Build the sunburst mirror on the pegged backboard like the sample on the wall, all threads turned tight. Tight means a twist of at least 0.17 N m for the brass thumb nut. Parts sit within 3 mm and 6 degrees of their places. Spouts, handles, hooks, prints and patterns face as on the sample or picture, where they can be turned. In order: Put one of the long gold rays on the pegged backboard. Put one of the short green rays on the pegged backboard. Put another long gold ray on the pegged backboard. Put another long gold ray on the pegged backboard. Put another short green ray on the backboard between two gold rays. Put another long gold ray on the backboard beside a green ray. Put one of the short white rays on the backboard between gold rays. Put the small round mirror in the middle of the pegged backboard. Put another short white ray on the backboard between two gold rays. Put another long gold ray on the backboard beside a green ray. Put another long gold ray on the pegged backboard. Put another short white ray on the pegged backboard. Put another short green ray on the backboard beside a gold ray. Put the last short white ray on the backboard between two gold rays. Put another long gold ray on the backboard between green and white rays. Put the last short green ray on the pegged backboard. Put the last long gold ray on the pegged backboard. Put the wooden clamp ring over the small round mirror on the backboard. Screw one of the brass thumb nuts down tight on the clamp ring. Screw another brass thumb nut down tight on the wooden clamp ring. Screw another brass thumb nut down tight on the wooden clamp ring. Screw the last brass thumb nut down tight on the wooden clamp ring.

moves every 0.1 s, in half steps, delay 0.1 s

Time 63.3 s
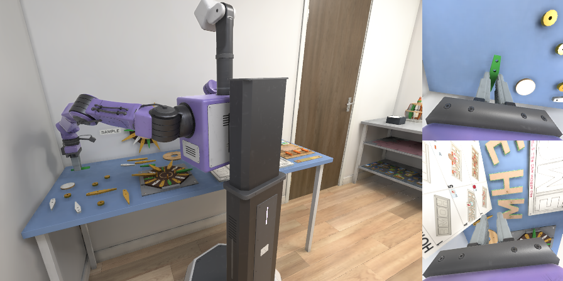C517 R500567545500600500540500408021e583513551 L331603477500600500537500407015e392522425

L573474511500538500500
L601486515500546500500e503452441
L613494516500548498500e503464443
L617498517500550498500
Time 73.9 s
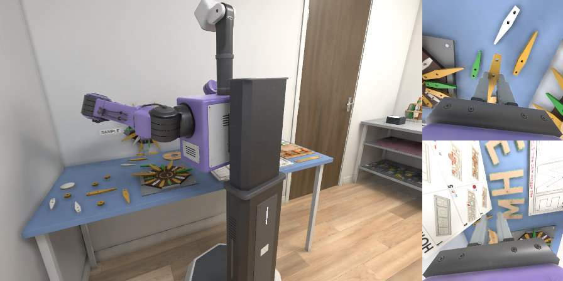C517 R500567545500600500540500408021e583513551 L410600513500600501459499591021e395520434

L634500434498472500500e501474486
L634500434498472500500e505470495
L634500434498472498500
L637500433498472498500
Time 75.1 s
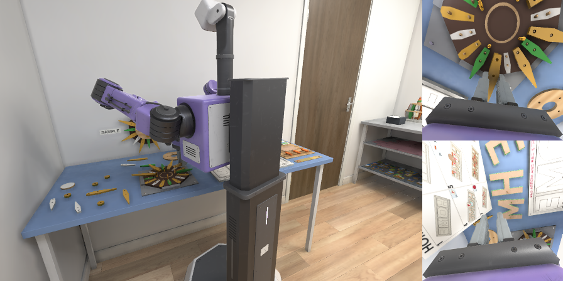C517 R500567545500600500540500408021e583513551 L461606488500600499428500569021e402510443

hold
L500502500
hold
hold
L500504500
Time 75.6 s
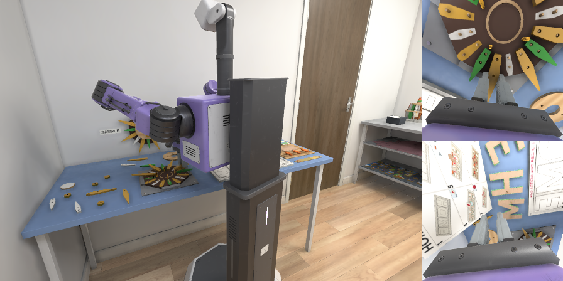C517 R500567545500600500540500408021e583513551 L461607488500600500428500569021e402511444

L500506500
L500510500e497512503
L500510500
L500512500
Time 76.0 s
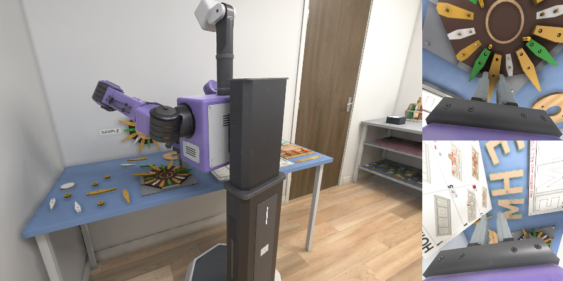C517 R500567545500600500540500408021e583513551 L461608488500600500428500569021e402512444

L500514500
hold
L500506500
hold
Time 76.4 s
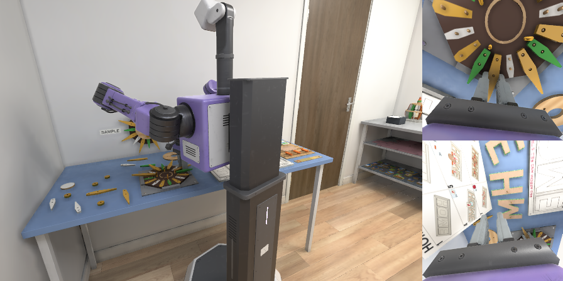C517 R500567545500600500540500408021e583513551 L461609488500600500428500569021e402513445

L500502500500502500500
hold
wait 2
L500502500500500500510
L500502500500500500505
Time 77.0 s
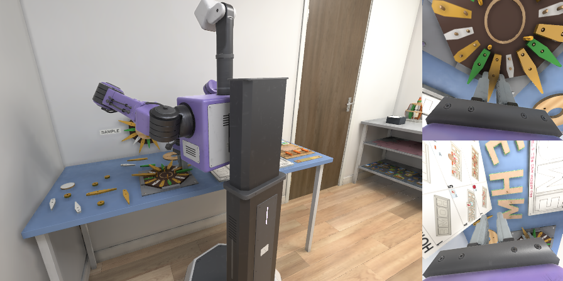C517 R500567545500600500540500408021e583513551 L461609488500600500429500570023e402513445

hold
hold
L500492498
L500474498
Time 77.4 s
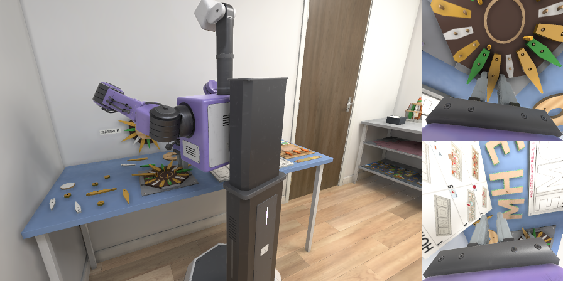C517 R500567545500600500540500408021e583513551 L461609488500600500429500570026e402513445

L483454504500506500500
L454438512500516500500e480480446
L417444520500528500500e468496427
L385464529500536500500e461518421
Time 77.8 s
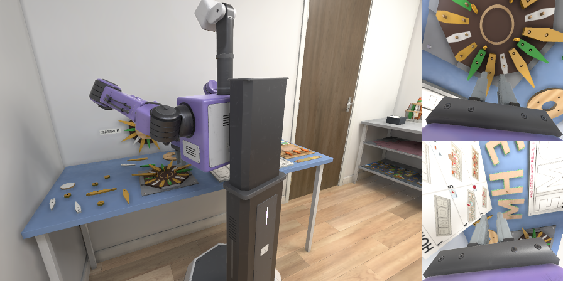C517 R500567545500600500540500408021e583513551 L456601489500600500433500575026e400510438

L365484533500540500500e462530426
L357496535500542500500e468536435
L355500534500544500500e474538445
L352500536500544502500e480534454
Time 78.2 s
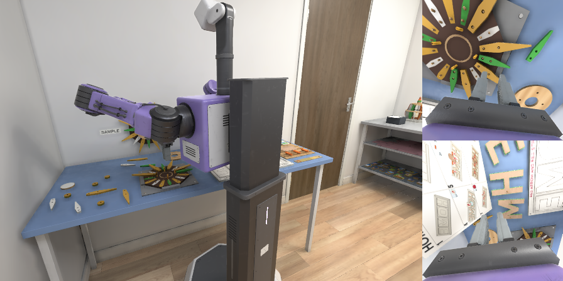C517 R500567545500600500540500408021e583513551 L431599496501600500455501589026e394515427

L352500536500544502500e485534468
L352500536502544502500
L352502536502544502500
L352502536502544500500
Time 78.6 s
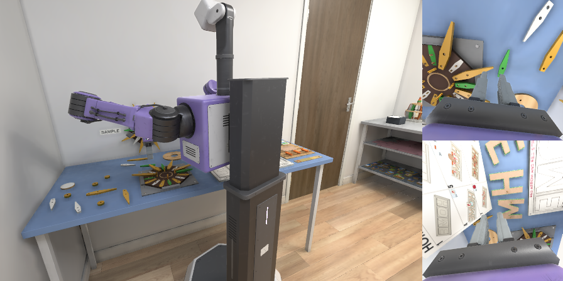C517 R500567545500600500540500408021e583513551 L410599501501600500475500597026e392521422

L357504535502542502500
L363510534502542502500e499534522
L388520530502534502500
L428534518500524502500
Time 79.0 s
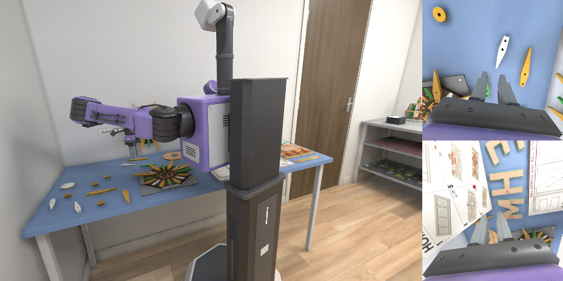C517 R500567545500600500540500408021e583513551 L388601506500600500498500600026e392525425

L465536508
L491528504
hold
L502506502502500500500
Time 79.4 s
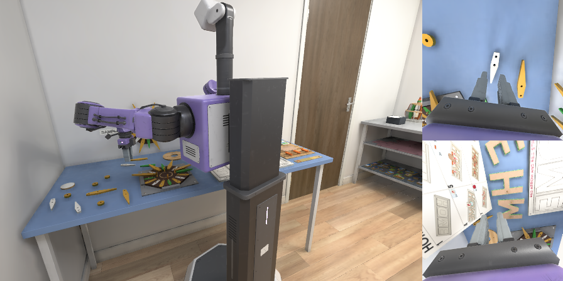C517 R500567545500600500540500408021e583513551 L383605507500600499503501600026e392528427

hold
hold
hold
L500510500
L500520500
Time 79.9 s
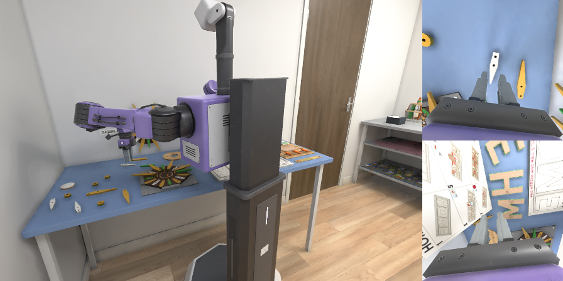C517 R500567545500600500540500408021e583513551 L383606507500600500503500600026e392528427

L498532500500498500500
L498536500
L498532500
L500526500
